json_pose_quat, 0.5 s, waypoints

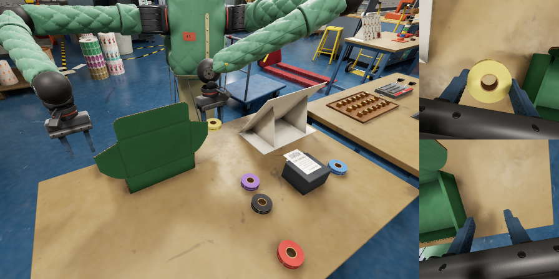R 783 -420 160, 16 7 -98, 42 -91 0, 50. L 623 28 137, 16 8 -98, 43 -90 0, 66. Base. Camera 1326 -65 611, -78 9 -62, 10 99 1
{"right": {"position": [0.783, -0.420, 0.160], "rotation": [0.020, -0.973, -0.214, -0.085], "gripper": 0.050}, "left": {"position": [0.623, 0.028, 0.137], "rotation": [0.021, -0.972, -0.218, -0.088], "gripper": 0.066}, "base": [0.000, 0.000, 0.000]}

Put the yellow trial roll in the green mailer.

{"right": {"position": [0.784, -0.421, 0.159]}, "left": {"position": [0.645, -0.119, 0.132], "rotation": [0.020, -0.972, -0.218, -0.086], "gripper": 0.056}}
